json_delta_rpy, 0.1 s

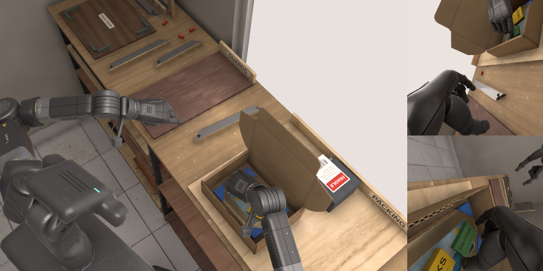R 473 -82 54, 47 6 -88, -14 99 0, 49, tips 15 3 125, 15 90 125, 7 44 73, -10 40 63, -22 40 57. L 458 214 164, 44 7 -90, -56 80 -21, 44, tips 15 -7 124, 15 -87 126, 6 -43 74, -10 -40 66, -21 -39 59. Base. Camera -14 -331 1158, 43 35 -83, 64 -77 0

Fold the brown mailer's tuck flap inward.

{"right": {"position": {"x": 0.1, "y": -0.2, "z": 21.1}, "rotation": {"roll": 0.0, "pitch": 0.0, "yaw": -0.3}, "grip": 0.50, "thumb": {"thumb_x": -0.1, "thumb_y": 1.3, "thumb_z": 0.0}, "ring": {"ring_x": 0.0, "ring_y": 0.0, "ring_z": 1.4}, "little": {"little_x": -0.1, "little_y": -0.6, "little_z": 1.4}}}
